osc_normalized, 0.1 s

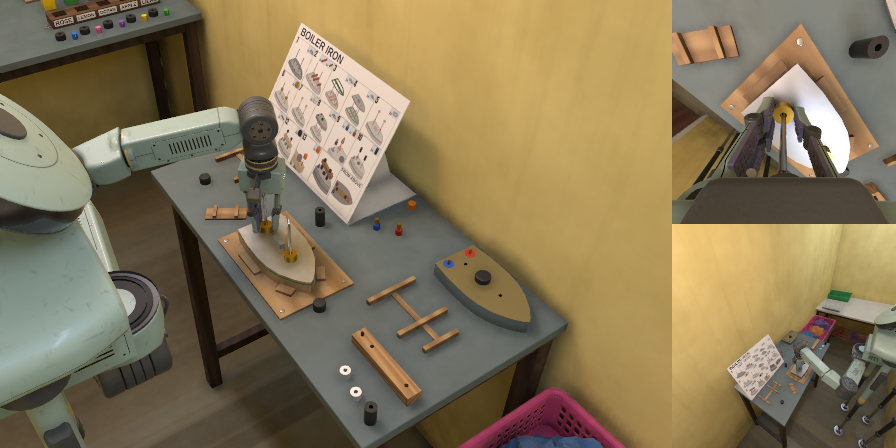R 603 253 64, 0 0 -100, 76 -65 0, 25. Base. Camera 122 -726 1023, 41 62 -67, 83 -55 0

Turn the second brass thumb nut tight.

[0.000, 0.000, 0.000, 0.001, -0.001, -0.352, 0.65, 0.000, 0.000, 0.000]
